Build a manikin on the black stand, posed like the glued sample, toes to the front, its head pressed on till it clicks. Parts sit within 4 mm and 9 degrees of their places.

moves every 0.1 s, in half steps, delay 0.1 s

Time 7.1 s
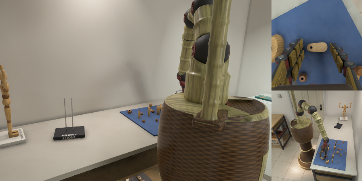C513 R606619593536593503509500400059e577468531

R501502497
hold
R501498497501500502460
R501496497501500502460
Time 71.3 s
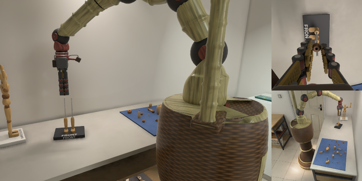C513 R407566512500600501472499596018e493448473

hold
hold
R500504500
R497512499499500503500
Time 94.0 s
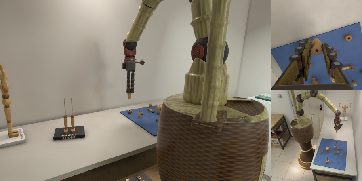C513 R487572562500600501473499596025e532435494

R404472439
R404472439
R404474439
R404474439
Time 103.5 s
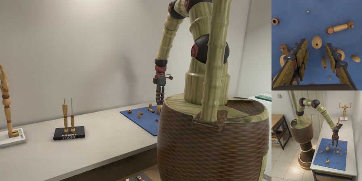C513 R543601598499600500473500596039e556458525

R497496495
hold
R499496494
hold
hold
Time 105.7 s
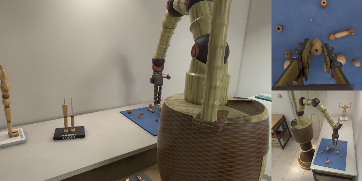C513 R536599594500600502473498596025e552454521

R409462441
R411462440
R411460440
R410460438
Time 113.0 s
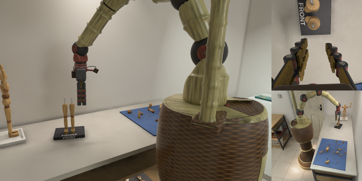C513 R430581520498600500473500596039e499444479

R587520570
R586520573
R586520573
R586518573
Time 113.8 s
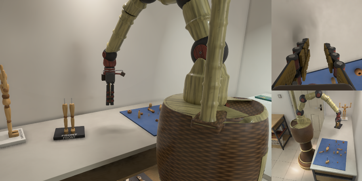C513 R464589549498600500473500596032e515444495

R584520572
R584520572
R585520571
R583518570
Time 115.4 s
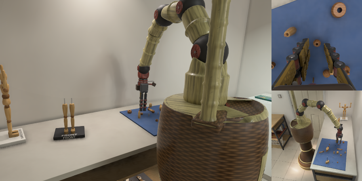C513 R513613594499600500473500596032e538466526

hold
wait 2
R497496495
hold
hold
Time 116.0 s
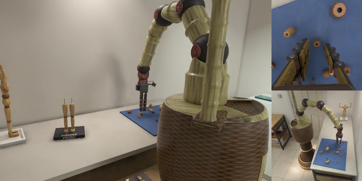C513 R513613594499600500473499596032e538466526

hold
R504514498
R504528500
R504536498
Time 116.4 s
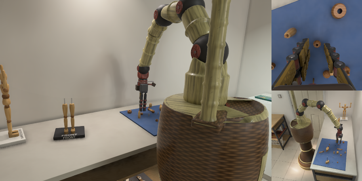C513 R513614594499600501473499596032e538467526

R503524501502500499468
R501516497
R501508497
hold
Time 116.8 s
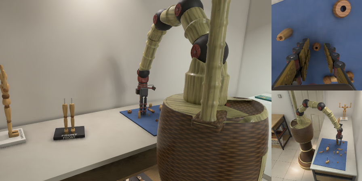C513 R514620594499600500473499596032e537472528

R501498497
hold
hold
hold
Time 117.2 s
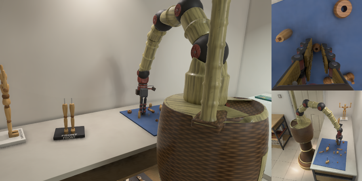C513 R513621594499600501473499596019e537472528

hold
hold
R485476492
R466456486
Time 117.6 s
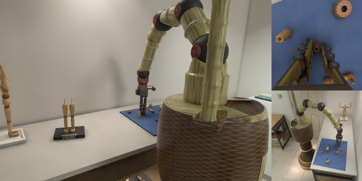C513 R513621594499600501473499596018e537472528

R436446476
R418452466
R407456453
R411454444
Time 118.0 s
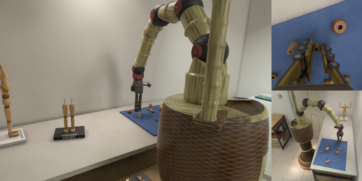C513 R503613590499600501473499596018e532466524

R417454434
R421452432
R420452431
R420454431
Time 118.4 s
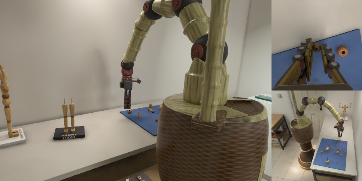C513 R485604578500600501473498596018e523459515

R421454432
R421454432
R421454432
R420452431
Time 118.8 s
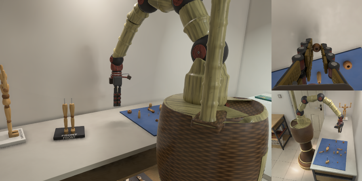C513 R469596565499600501473499596018e516452505

R422454430
R420452431
R421454432
R421454432
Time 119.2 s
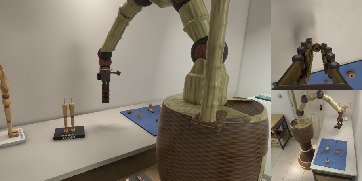C513 R453587551499600501473499596018e510447496

R421454432
R421452432
R421454432
R423454432
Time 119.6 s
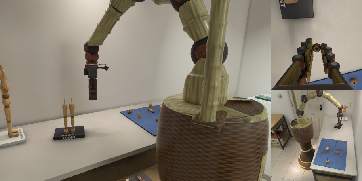C513 R435577535499600501473499596018e502443485

R422454434
R422454434
R425456435
R428460438500500500500
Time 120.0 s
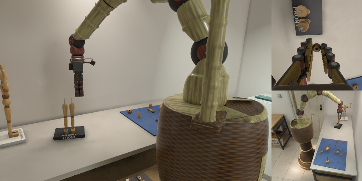C513 R421570524499600501473499596018e498442479

R443472450
R460484466
R482498482
R493502495
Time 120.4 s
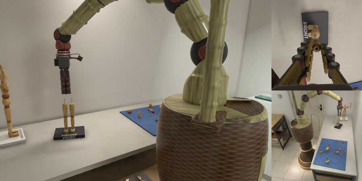C513 R408564512500600501473499596018e492444473

R500502500
R503500501
Re499526498
hold
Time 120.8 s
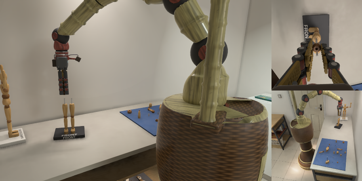C513 R407565512499600501473499596018e492445473

hold
Re497518504
hold
hold
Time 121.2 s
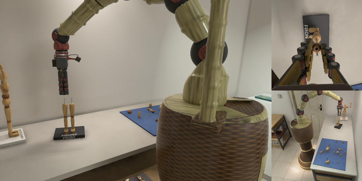C513 R407565512499600501473499596018e492446473

hold
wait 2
R505496502
R506496504
hold
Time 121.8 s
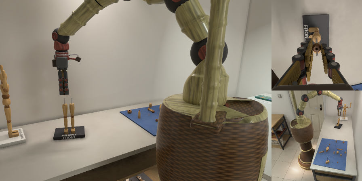C513 R407565512499600501473499596018e492446473

hold
hold
R501506497
R501516497498500501500
R501518497
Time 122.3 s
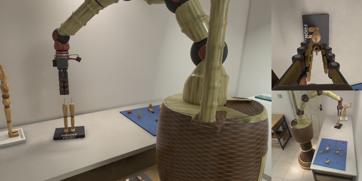C513 R407566512499600501473499596018e492447473

R501512502
R503504501
R504504500
R504502500
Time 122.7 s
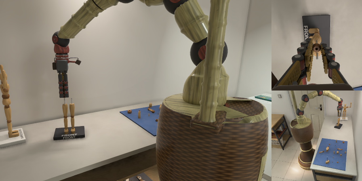C513 R407569512499600500473500596018e491448474

R503504501
R503504501
R503506501
hold
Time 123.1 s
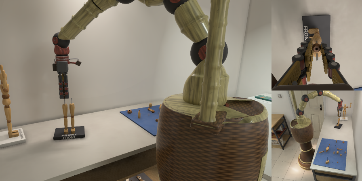C513 R407571512499600500473500596018e491449474

hold
hold
hold
R504510500
R504524500
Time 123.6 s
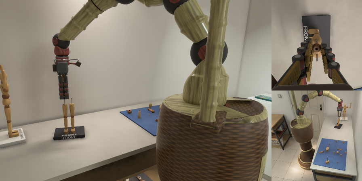C513 R407571512499600500473500596018e491449474

R504532500
R503524501501500502515
R503514501
R504506500
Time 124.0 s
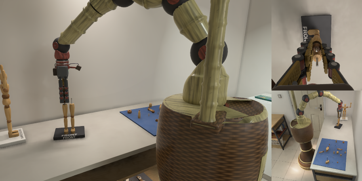C513 R407577512499600500473500596018e489452475

hold
R503498501
hold
hold
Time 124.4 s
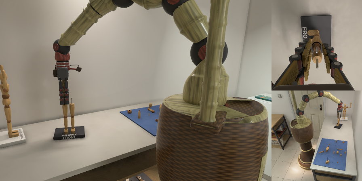C513 R407578512499600500473499596029e489452475

hold
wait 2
R524482503
R547470512
R578470526
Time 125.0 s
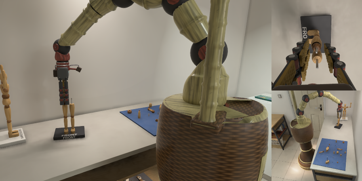C513 R409577512499600500473499596033e492449475

R599488537
R607508551
R601514563
R595518568499500498500
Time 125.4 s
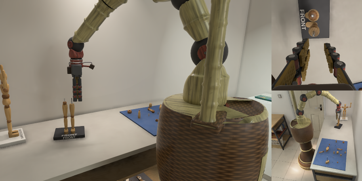C513 R425575519498600501473499596033e500443477

R593516569
R593516569
R593516569
R596516570
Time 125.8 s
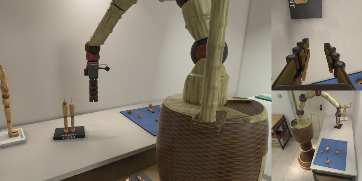C513 R443579533498600500473500596033e508442485

R596518570
R594516571
R592518567
R592518567
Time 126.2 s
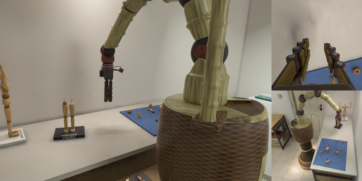C513 R462583548498600500473500596033e516442493

R592518567
R592518567
R592518567
R592516567
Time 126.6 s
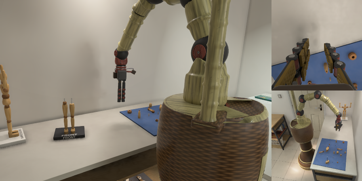C513 R480588562498600500473500596033e524444502

R592516567
R592516567
R591516568
R591516568
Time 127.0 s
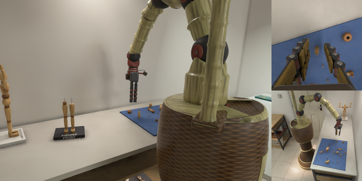C513 R501592578499600500473500596033e535449513

R591516568
R592516566
R590516567500500500500
R591516568
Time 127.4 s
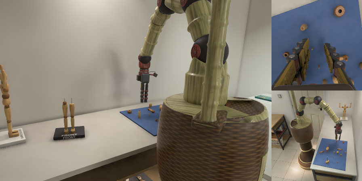C513 R517596591499600500473500596033e542453519

R591516568
R592518567
R592516567
R592516566
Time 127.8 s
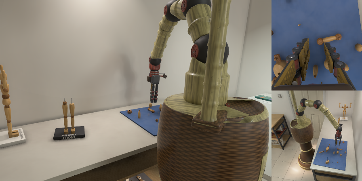C513 R537601607498600499473500596033e554464530

R591516568
R590518567
R591516568
R592516567
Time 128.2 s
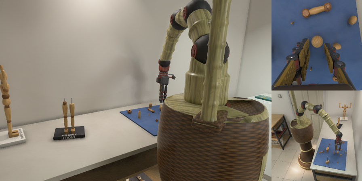C513 R555605621498600499472501596033e564475538

R592516567
R591518564
R585518562
R567518549
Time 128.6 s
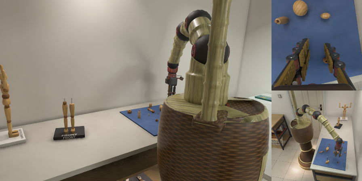C513 R572608634498600499472501596033e571486543

R546518533
R522514516
R509510504
hold
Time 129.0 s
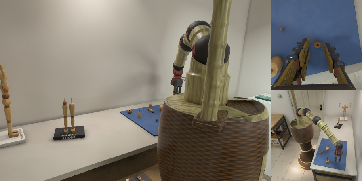C513 R582613642498600499472501596033e577499547

hold
hold
hold
hold
hold
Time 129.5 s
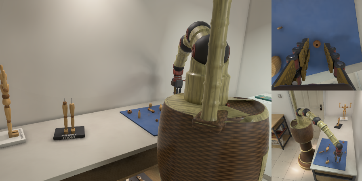C513 R582614642499600500473500596033e577500547

hold
R496496493
Re496522497
R496496493
hold
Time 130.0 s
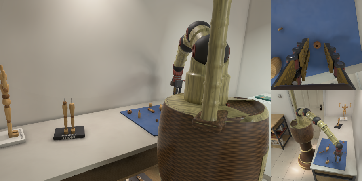C513 R582614642499600500473500596033e576500546

R500494496
hold
R503496496
R505508497502500499500
R508522498
R505528497502500499500
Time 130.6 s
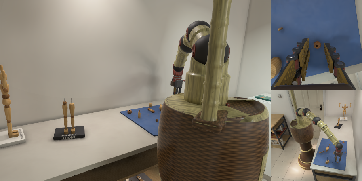C513 R582614642499600500472500596033e577500546

R504524498502500499467
R502512499
R500508496
hold
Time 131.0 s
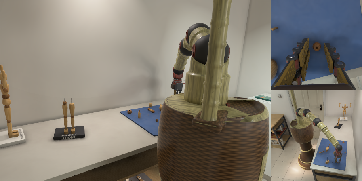C513 R583620642500600501472499596032e577505547

R500498496
hold
R500496496
hold
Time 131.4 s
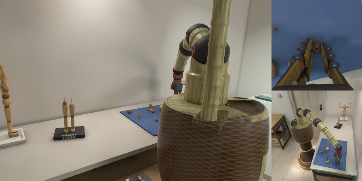C513 R583621642500600501472499596018e577505547

hold
R484476490
R463456485
R434444475
